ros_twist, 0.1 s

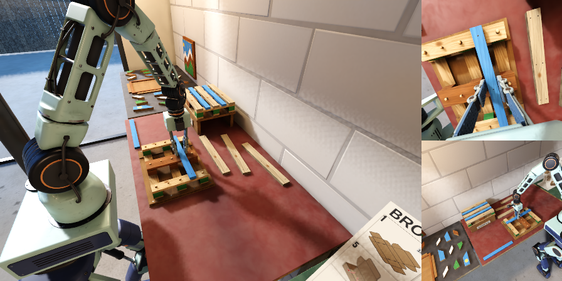R 364 246 77, 0 0 -100, 100 0 0, 29. Base. Camera 219 -451 630, 31 75 -59, 92 -39 -1

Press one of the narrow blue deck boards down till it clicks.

twist: {linear: {x: 0.001, y: -0.001, z: 0.007}, angular: {x: 0.00, y: 0.00, z: 0.00}}
gripper: {position: 0.040}
cmd_vel: {linear: {x: 0.000, y: 0.000}, angular: {z: 0.00}}
